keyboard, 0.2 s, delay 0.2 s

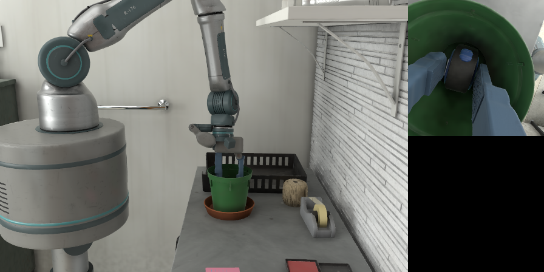R 52 441 1140, -2 96 -26, -100 0 5, 40. Camera 518, 0 24 97, 100 0 0

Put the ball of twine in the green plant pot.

> d1 r41 w1 z5
